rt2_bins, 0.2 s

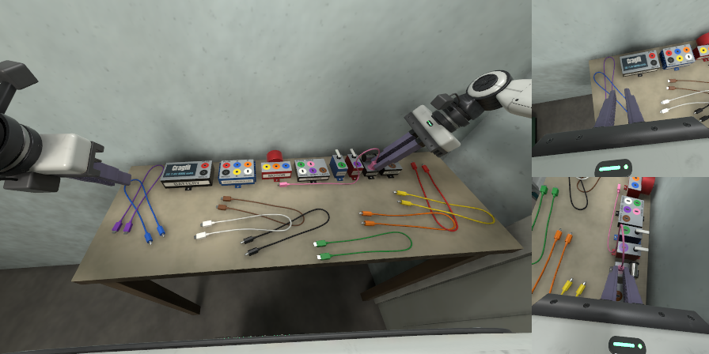R 537 -353 926, 5 51 -86, 100 1 7, 12. L 411 291 1034, 47 0 -88, 0 -100 -1, 21. Base. Head -2 50. Camera 148 -3 1338, 65 -3 -76, -4 -100 0

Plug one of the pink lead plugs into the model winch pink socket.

0 128 128 128 128 128 128 202 128 128 128 128 128 128 214 128 128 128 128 128
